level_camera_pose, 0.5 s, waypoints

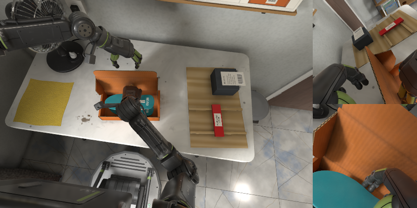R -116 709 278, -9 100 0, 0 0 100, 70, tips 15 4 124, 24 89 125, 6 89 125, -11 43 56, -22 42 51. L -114 582 385, -1 100 0, -100 -1 -10, 62, tips 15 -8 124, 24 -86 125, 6 -86 126, -10 -40 66, -21 -40 60. Base. Camera 809, 1 94 35, 100 -1 0
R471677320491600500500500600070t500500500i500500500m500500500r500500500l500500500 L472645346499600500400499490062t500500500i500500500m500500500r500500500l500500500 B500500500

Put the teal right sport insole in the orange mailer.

R471691320491600501502499600055t501512500i500494500m500494499 L472645346499600500401499490062r500500499
